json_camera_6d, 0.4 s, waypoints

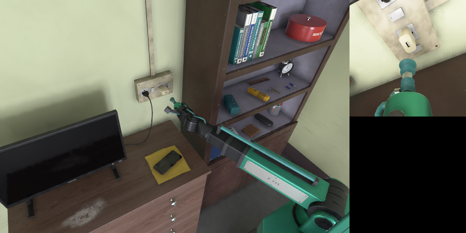R -15 -88 1176, -49 -60 64, 23 -79 -57, 40. Camera 1035, 1 -73 -68
{"arm": {"position": [-0.015, -0.088, 1.176], "rotation": [-0.842, 0.129, -0.525, 0.232, -0.791, -0.566], "gripper": 0.040}}

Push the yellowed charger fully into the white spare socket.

{"arm": {"position": [-0.005, -0.075, 1.162], "rotation": [-0.842, 0.129, -0.524, 0.232, -0.791, -0.567], "gripper": 0.040}}
